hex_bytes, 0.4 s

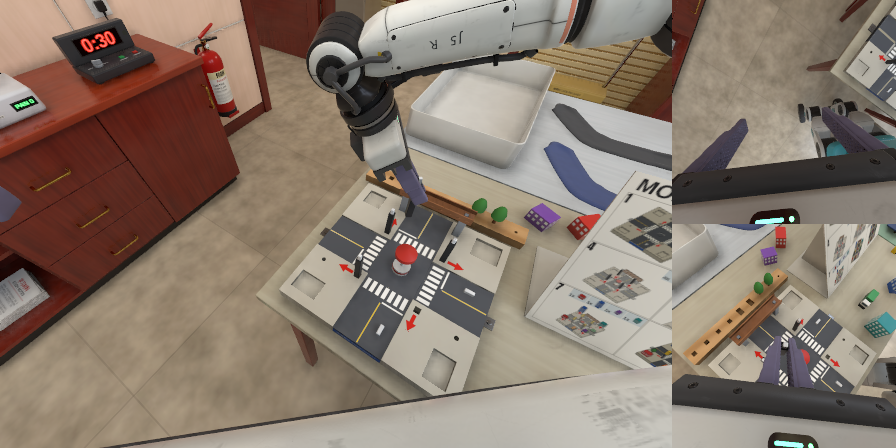R 141 349 331, 53 85 0, 0 1 -100, 11. L -366 183 152, 0 100 0, 99 0 13, 128. Base. Camera 1345, 0 80 60, 100 0 0

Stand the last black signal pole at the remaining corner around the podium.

83BB7487363C7FBAF2FFF800800800800800800000800800800
